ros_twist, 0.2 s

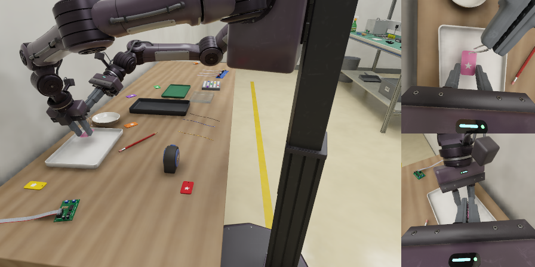R 590 160 129, 15 85 -51, 98 -18 0, 2. L 587 207 46, -4 -38 -92, -96 -25 15, 30. Base. Camera -82 790 456, 34 -82 -46, -92 -39 1

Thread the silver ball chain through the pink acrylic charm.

right_twist: {linear: {x: 0.000, y: 0.000, z: 0.000}, angular: {x: 0.00, y: 0.00, z: 0.00}}
right_gripper: {position: 0.006}
left_twist: {linear: {x: 0.000, y: 0.000, z: 0.000}, angular: {x: 0.00, y: 0.00, z: 0.00}}
left_gripper: {position: 0.028}
cmd_vel: {linear: {x: 0.000, y: 0.000}, angular: {z: 0.00}}
